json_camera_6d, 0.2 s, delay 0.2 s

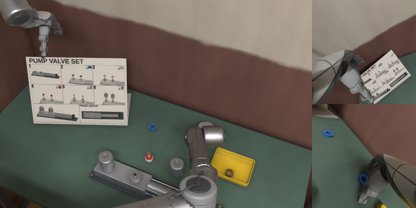R 191 161 1464, 1 63 77, -1 -77 63, 29, tips 15 19 122, 17 82 123, 7 47 80, -11 43 71. L -350 -207 1157, 1 65 76, -14 75 -64, 104, tips 9 10 133, 25 -112 135, 6 -113 135, -11 -113 131. Camera 1227, -1 -65 -76
{"right": {"position": [0.191, 0.161, 1.464], "rotation": [-1.000, 0.012, 0.002, -0.008, -0.773, 0.635], "gripper": 0.029, "thumb": [0.015, 0.019, 0.122], "index": [0.017, 0.082, 0.123], "middle": [0.007, 0.047, 0.080], "ring": [-0.011, 0.043, 0.071]}, "left": {"position": [-0.350, -0.207, 1.157], "rotation": [0.989, 0.106, -0.099, -0.145, 0.755, -0.640], "gripper": 0.104, "thumb": [0.009, 0.010, 0.133], "index": [0.025, -0.112, 0.135], "middle": [0.006, -0.113, 0.135], "ring": [-0.011, -0.113, 0.131]}}

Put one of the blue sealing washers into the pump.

{"right": {"position": [0.191, 0.163, 1.465], "rotation": [-1.000, 0.005, 0.006, 0.000, -0.772, 0.635], "gripper": 0.026, "thumb": [0.015, 0.023, 0.122], "index": [0.017, 0.079, 0.123], "middle": [0.007, 0.047, 0.080], "ring": [-0.011, 0.043, 0.071]}, "left": {"position": [-0.350, -0.207, 1.157], "rotation": [0.989, 0.106, -0.099, -0.145, 0.755, -0.639], "gripper": 0.104, "thumb": [0.009, 0.010, 0.133], "index": [0.025, -0.112, 0.135], "middle": [0.006, -0.113, 0.135], "ring": [-0.011, -0.113, 0.131]}}
